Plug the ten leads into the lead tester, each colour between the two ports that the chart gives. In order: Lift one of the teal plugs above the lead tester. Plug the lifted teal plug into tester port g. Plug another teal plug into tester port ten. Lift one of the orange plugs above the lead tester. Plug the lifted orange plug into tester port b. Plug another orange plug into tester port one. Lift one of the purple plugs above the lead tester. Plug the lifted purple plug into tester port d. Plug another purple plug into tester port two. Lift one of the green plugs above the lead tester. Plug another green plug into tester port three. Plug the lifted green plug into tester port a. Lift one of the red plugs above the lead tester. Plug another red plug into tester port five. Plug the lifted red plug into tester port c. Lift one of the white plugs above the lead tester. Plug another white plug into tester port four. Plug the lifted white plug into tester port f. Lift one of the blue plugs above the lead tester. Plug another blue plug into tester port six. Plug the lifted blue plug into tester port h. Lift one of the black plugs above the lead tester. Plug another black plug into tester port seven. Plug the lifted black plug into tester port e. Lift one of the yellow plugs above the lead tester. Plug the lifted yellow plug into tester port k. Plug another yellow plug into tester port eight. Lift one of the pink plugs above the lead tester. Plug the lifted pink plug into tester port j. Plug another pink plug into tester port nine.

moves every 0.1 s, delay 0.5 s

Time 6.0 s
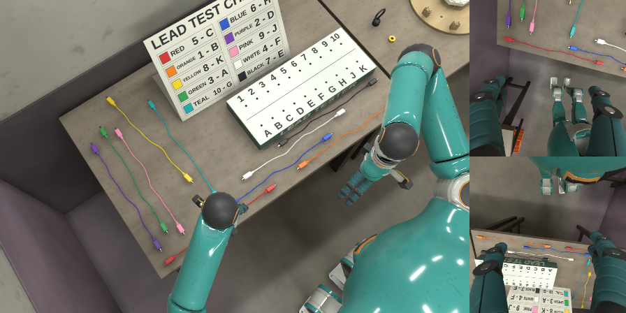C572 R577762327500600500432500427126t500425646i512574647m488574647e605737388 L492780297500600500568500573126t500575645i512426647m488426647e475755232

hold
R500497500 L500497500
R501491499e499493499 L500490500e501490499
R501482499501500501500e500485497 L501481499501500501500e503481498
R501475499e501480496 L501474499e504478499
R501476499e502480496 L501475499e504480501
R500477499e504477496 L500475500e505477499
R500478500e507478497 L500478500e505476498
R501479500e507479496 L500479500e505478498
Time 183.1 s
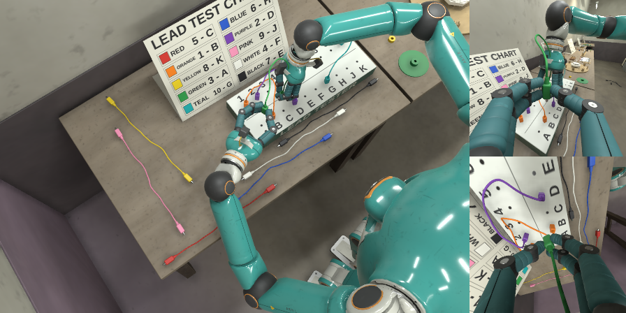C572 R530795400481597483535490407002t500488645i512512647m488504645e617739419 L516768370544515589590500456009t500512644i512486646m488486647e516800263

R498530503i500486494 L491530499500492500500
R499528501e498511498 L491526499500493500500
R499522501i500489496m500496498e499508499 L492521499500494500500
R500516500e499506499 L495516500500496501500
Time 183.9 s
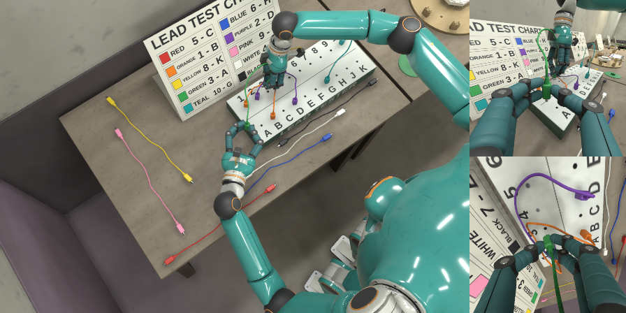C572 R523808413488598484534489407002t500488645i512511647m488504645e604745413 L506796370520516597598500480009t500512644i512486646m488486647e530812253

Lt500492497i500509496
hold
hold
hold
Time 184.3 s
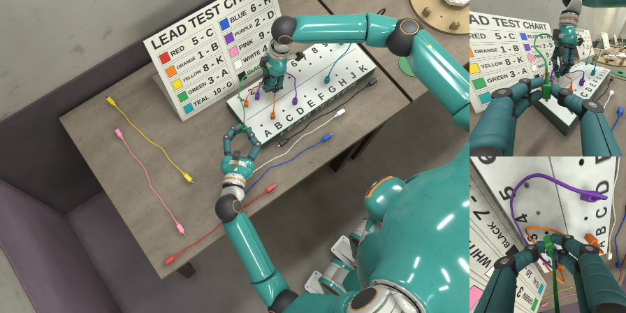C572 R523812413487598484534489406002t500489645i512512648m488504645e604747412 L505800370517516597599500483009t500512644i512486646m488486647e533813252

hold
R500499500
hold
hold
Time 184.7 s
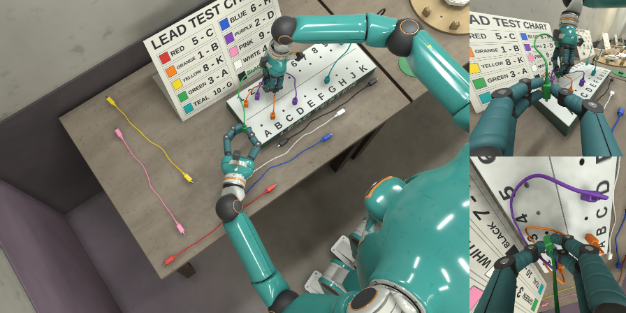C572 R523812413487598484534489406002t500489645i512512648m488504645e604748412 L505799370516516597599500484009t500512644i512486645m488486647e533814252

hold
R499502500500500497500
R499503500501500494500
R499503499
R500502499
hold
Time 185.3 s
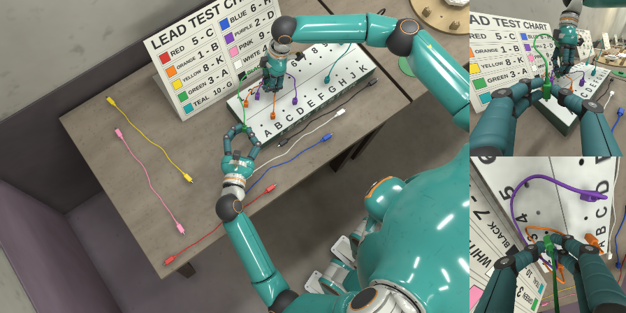C572 R523812413487598484534489406002t500489645i512512648m488504645e604747412 L505799370516516597599500484009t500512644i512486645m488486647e533814252

hold
hold
hold
R500500501
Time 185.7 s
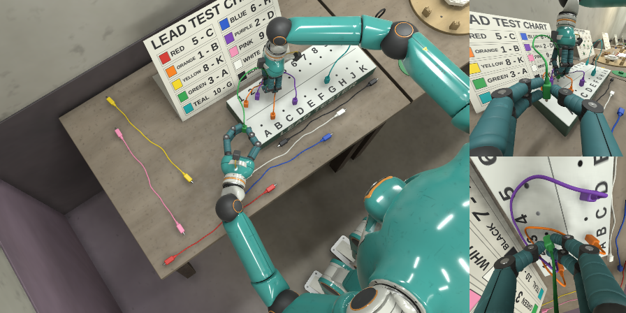C572 R523813413492599485533488406002t500489645i512512648m488504645e600747410 L505799370516516597599500484009t500512644i512486645m488486647e533814252

R500501502
R500503502
R500504501
R500503500
hold
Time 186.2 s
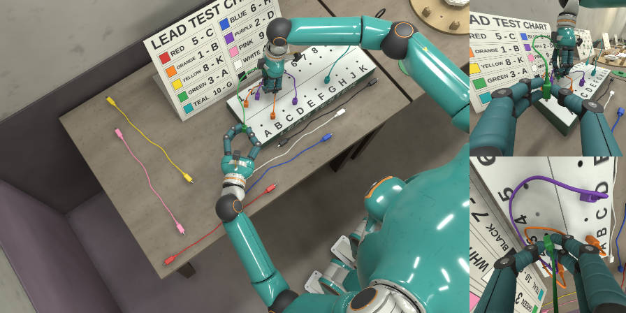C572 R523813413493599485533488406002t500489645i512512648m488504645e601748410 L505799370516516597599500484009t500512644i512486645m488486647e533814252

hold
R500502501
R500504501t500511495i500487495m500495498
R500505500t500513494i500486494m500494497
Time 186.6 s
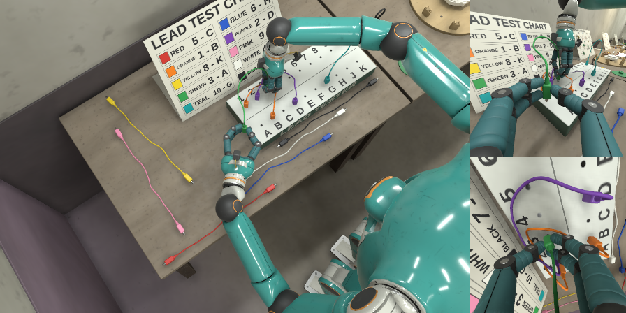C572 R523814414493599485533488406002t500489645i512512648m488504645e600748410 L505799370516516597599500484009t500512644i512486645m488486647e533814252

R500505499t500514493i500485494m500493497 Lt500491496i500508497
R500505499t500515493i500484493
R500506500
R500507500
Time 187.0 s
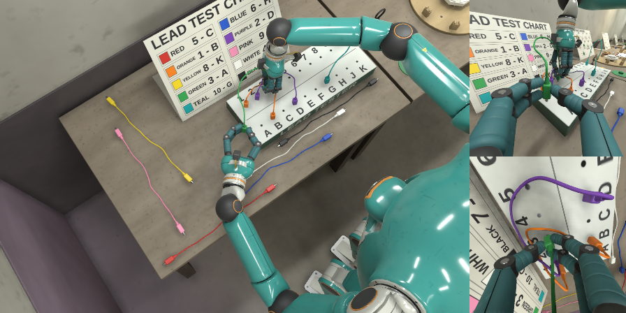C572 R523815414493599485533488406002t500489645i512512648m488504645e600748410 L505799370516516597599500484009t500512644i512486645m488486647e533814252

R500508500500500499500
R500509500
R500509499
hold
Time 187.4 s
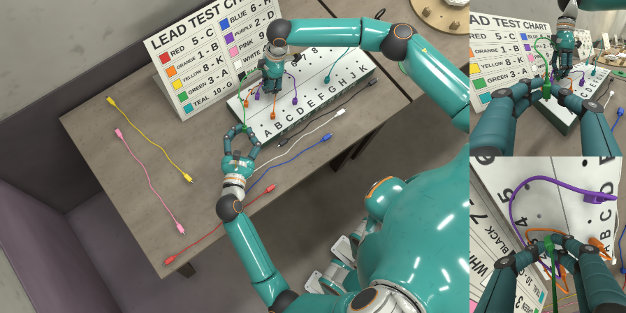C572 R523816413492599485533488406001t500490645i512512647m488503644e600749410 L505799370516516597599500484009t500512644i512486645m488486647e533813252

hold
hold
hold
R500506501
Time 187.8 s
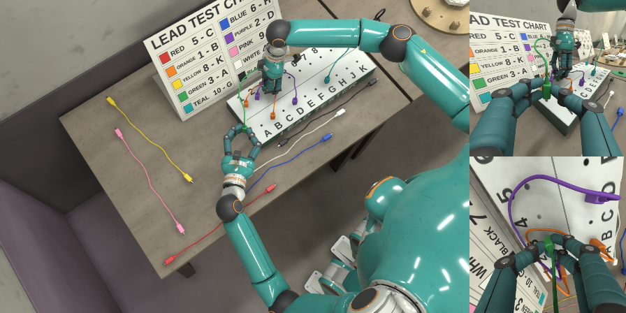C572 R523817413493599485533488406000t500490644i512512647m488503644e600750410 L505800370516516597599500484009t500512644i512486645m488486647e533814252

hold
R500504501
R501501501
R500499501
R500497501
hold
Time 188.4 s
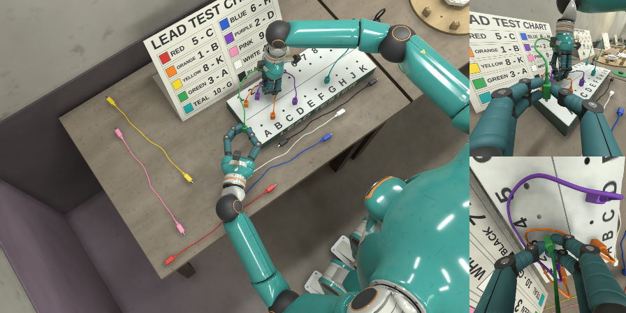C572 R523817413493599485533488406000t500490644i512513647m488503644e600750409 L505799370516516597599500484009t500512644i512486645m488486647e533814252

hold
hold
hold
R500500500
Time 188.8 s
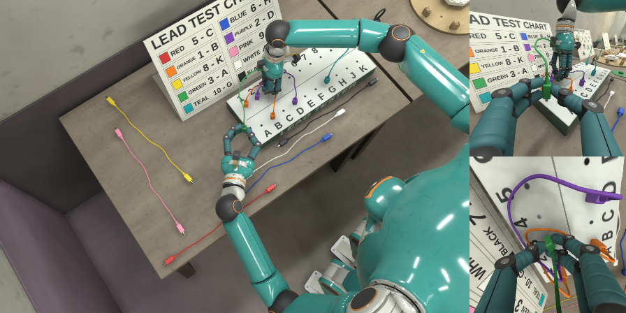C572 R523817413494599485533488406001t500490644i512513647m488503645e600750410 L505799370516516597599500484009t500512644i512486645m488486647e533814252

R500501500
Rt500507496i500489495m500499498
Rt500496500i500500498m500510501
Rt500488501i500508499m500515502
Rt500487501i500509499m500518502
Rt500489501i500509500
Rt500495500i500504500m500506500
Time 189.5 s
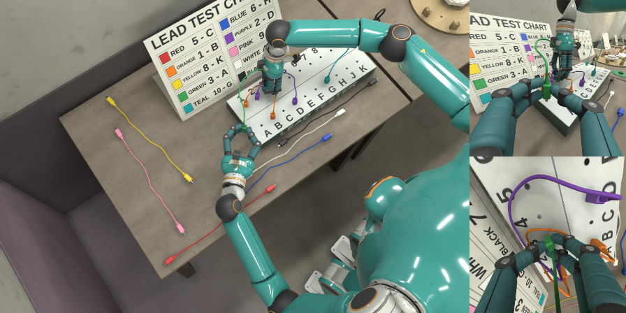C572 R523817414493599485533488406001t500490644i512513648m488503645e600750410 L505799370516516597599500484009t500512644i512486645m488486647e533813252

Rt500499500m500502500
hold
R501497500
R502491500
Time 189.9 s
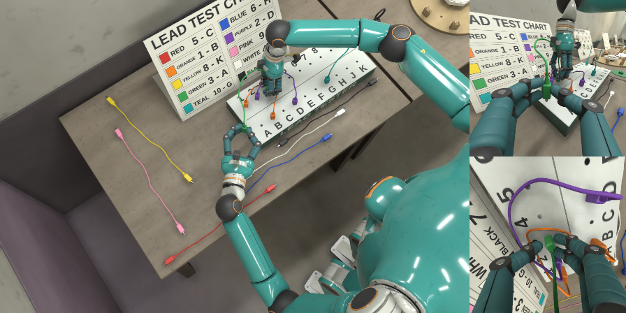C572 R523817414493599485533488406019t500481645i512518646m488516646e600749410 L505799370516516597599500484009t500512644i512486645m488486647e533813252

R504481501
R506473501
R511470500500501502500
R516472496500502505500t500499500i500501500m500501500e529483516
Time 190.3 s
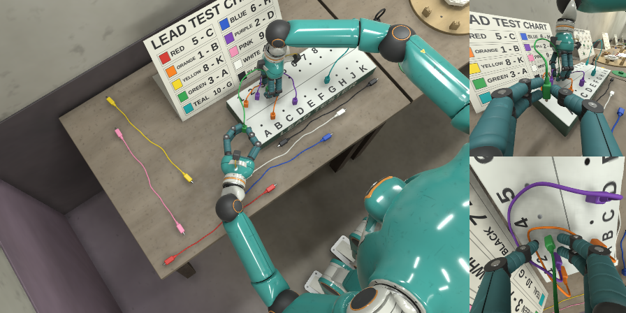C572 R523817414493599485533488406028t500477645i512522647m488522646e600750410 L505799370516516597599500484009t500512644i512486645m488486647e533814252

R524478493500504508500 L503502502500499500500
R531482488500506510500t500498500i500502500m500502500 L506503505500496500500
R534486484500507511500i500501500 L511505509499492501500
R532487481500507512500i500501500m500502500 L516506513500488501500
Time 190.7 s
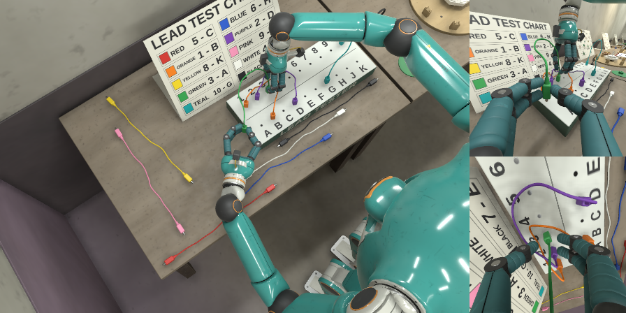C572 R524809414493599485533488406028t500477645i512522647m488522646e602746412 L505799370516516597599500484009t500512644i512486645m488486647e533814252

R530496476500506511500t500499500i500501500 L521508516500484501500
R528504472500505510500t500499500 L523509517500482501500
R527508470500504510500t500499500i500501500m500501500e537496501 L523510518500482502500t500490496i500508498m500506498
R528509470500504509500t500499500i500501500m500501500 L520512517500484502500t500491496i500507498
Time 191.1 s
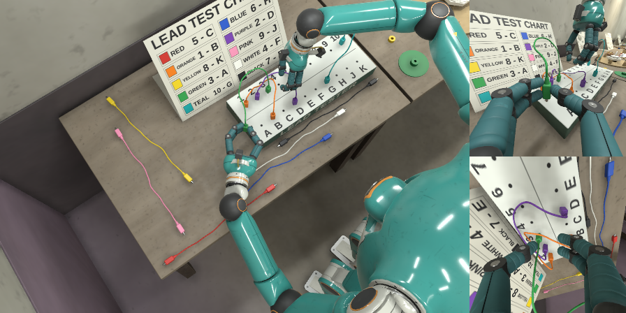C572 R536798410479597487527493404031t500475645i512524647m488523646e620740420 L506800371512516598599500488009t500512644i512486645m488486647e534814253

R524508474500504508500t500499500i500501500 L513518511500489501500t500490495i500509497m500507497
R518507480500503506500 L506523504t500492496i500509497m500506498
R511505486499502504500 L501520500499498501500
R506503492499501502500 L500513500t500492497
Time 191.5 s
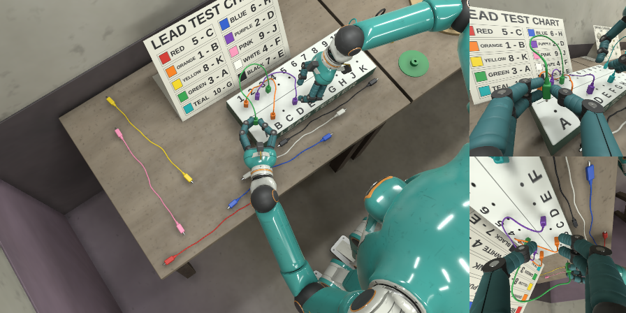C572 R548797400462592491519498402033t500474645i512525647m488525646e641738424 L515804378489516598599502511009t500512644i512486645m488486647e551820258

R503501497 L501507501500500500500
R501500499500500500500
hold
R500500500
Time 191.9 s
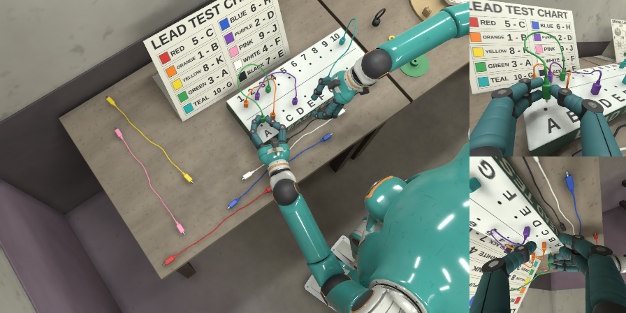C572 R558800390452587493514500401035t500473645i512526647m488526647e653738423 L519812382476516596597503524009t500511643i512486646m488486647e569822264

hold
hold
hold
R500501501
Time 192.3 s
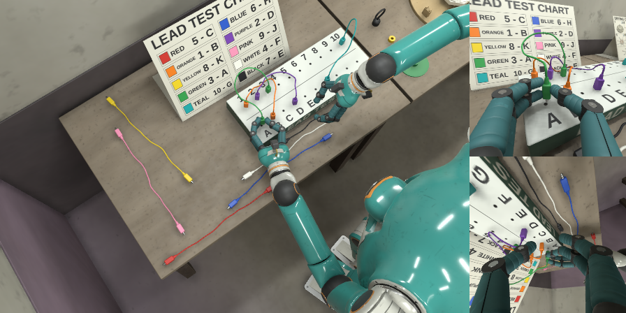C572 R559801388450587493513500401035t500473645i512526647m488526647e655738423 L519814383475516596597503524009t500512644i512486646m488486647e569822263

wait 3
L499500499502500501500
L499501498504500502500
L499503498504500501500
L499503499
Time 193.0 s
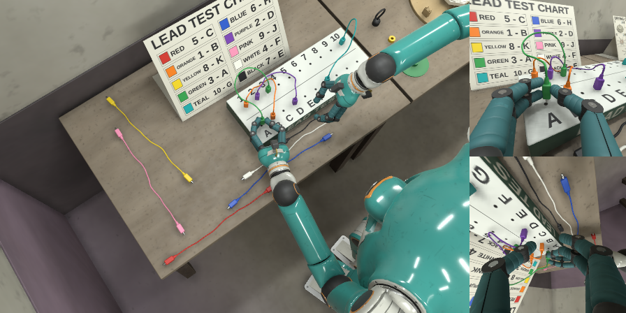C572 R559801389451587493513500401035t500473645i512526647m488526647e655738423 L519814382475516596597503524009t500512644i512486646m488486647e569822263

L500502500501500500500
hold
hold
hold
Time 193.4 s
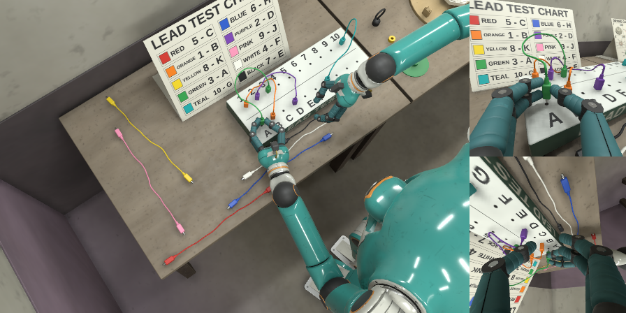C572 R559801389451587493513500401035t500473645i512526647m488526647e655738423 L519815382475512596597504524009t500512644i512486646m488486647e568822261

L500502500
L500503500
L500504500
L500504500
L500505500
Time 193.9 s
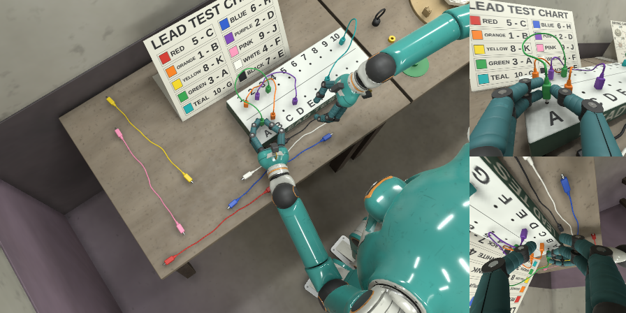C572 R559801389451587493513500401035t500473645i512526647m488526647e655738423 L519815382475510596597504525009t500511644i512486646m488486647e567823260

L500505500t500491496
L500506500t500489495i500510496m500507497
L500506500t500488494i500512495m500509497
L500508500t500487494
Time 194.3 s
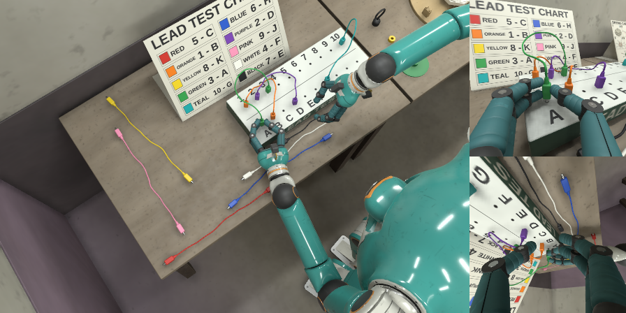C572 R559801389451587493513500401035t500473645i512526647m488526647e655738423 L519816382475510596597504525009t500512644i512486646m488486647e567823260

L499509500
L499510500
L500510500
hold
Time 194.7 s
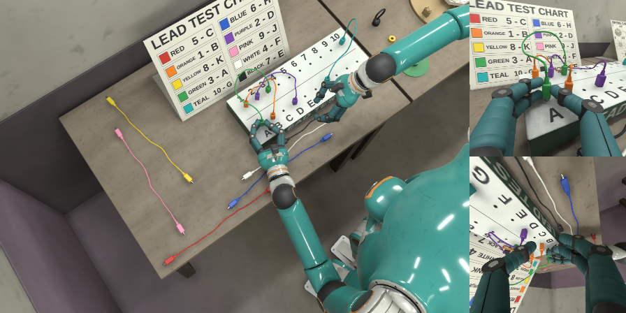C572 R559801389451587493513500401035t500473645i512526647m488526647e655738423 L519817382475510596597504525009t500511644i512486646m488486646e566823259

hold
hold
L499505500
L499502500
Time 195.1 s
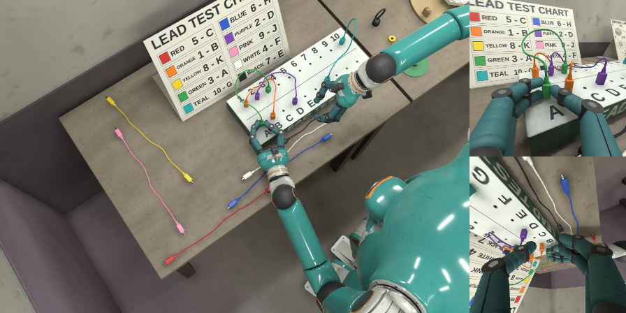C572 R559801389451587493513500401035t500473645i512526647m488526647e655738423 L519818382475509596597504525008t500511643i512486646m488486647e566823259

L499500500
L499499500
hold
L500499500t500490495i500510496m500507497
Lt500492497i500508497m500505498
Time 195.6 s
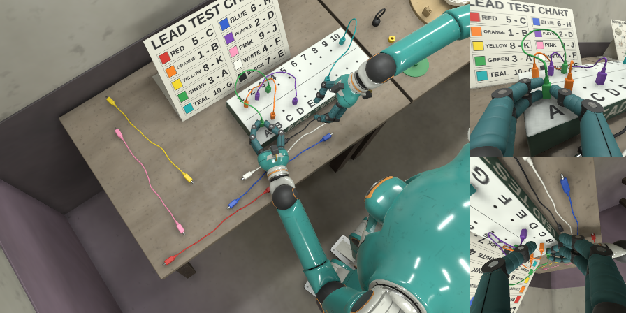C572 R559801389451587493513500401035t500473645i512526647m488526647e655738423 L519818382475509596597504525008t500511643i512486646m488486647e566823259

hold
hold
hold
L499500500t500490496i500510497m500507498
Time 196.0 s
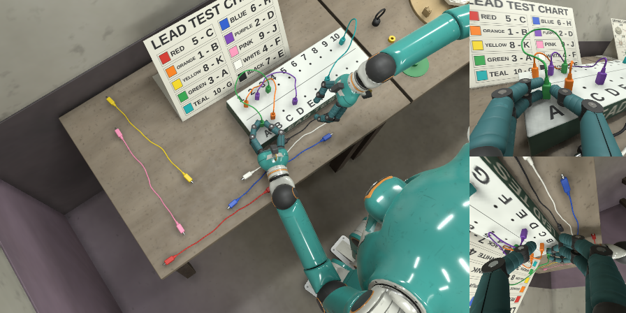C572 R559801389451587493513500401035t500473645i512526647m488526647e655738423 L519818382475511596597504524008t500511643i512486646m488486647e566823259

L499501500t500492496i500508497m500506498
L500502500t500497499i500503499m500502499
Lt500501500i500499500m500499500
Lt500502500i500498500m500497500
Lt500503500i500497500m500496500
Lt500504500i500496500m500495500
Lt500508501i500494500m500495500
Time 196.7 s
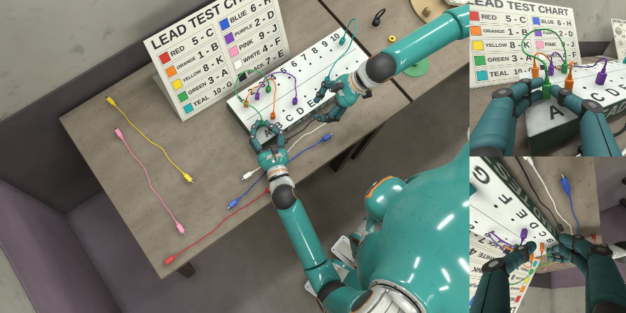C572 R559801389451587493513500401035t500473645i512526647m488526647e655738423 L519818382475510596597504524009t500512644i512486646m488486647e566823259

L500500500i500496500m500495500
Lt500505501m500496500
Lm500497500
L500500499m500498500
L501498495
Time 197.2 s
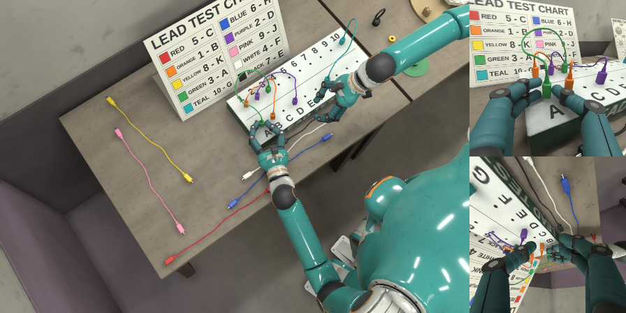C572 R559801389451587493513500401035t500473645i512526647m488526647e655738423 L519819382475510596597504525016t500515644i512483646m488482647e566823259

L502496488t500501500m500501500
L503493478500500501500
L504489468499501501500
L502484460496503501500
